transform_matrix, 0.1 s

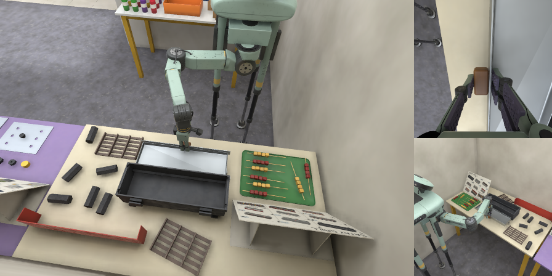R 657 -266 67, 0 0 -100, 100 -5 0, 31. Base. Camera 1224 -126 985, -56 -3 -83, -9 100 2
matrix: 0.049 0.999 -0.002 0.657 0.999 -0.049 -0.001 -0.266 -0.001 -0.002 -1.000 0.067; gripper: 0.031
base: 0.000 0.000 0.000

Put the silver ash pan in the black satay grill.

matrix: 0.040 0.999 0.010 0.657 0.999 -0.040 -0.001 -0.267 -0.001 0.010 -1.000 0.062; gripper: 0.010
